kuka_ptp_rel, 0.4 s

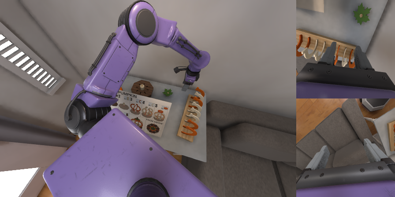R joints 156 -9 -79 101 57 -100 -50, 254 -558 523, 1 0 -100, 0 100 0, 94. L joints 125 6 30 82 -18 -63 -14, 557 114 240, 0 0 -100, 92 39 0, 50. Torso joints 823. Base. Head 40 60. Camera 93 44 763, 39 32 -86, 64 -77 0

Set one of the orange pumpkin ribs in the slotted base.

R: PTP_REL {A1 1.62, A2 -1.12, A3 -1.60, A4 1.97, A5 -0.81, A6 0.13, A7 -1.80}
L: PTP_REL {A1 3.18, A2 1.05, A3 -0.44, A4 5.00, A5 -1.31, A6 2.56, A7 0.69}
SET_base({forward 29.7, left -0.3, turn_left -1.52})
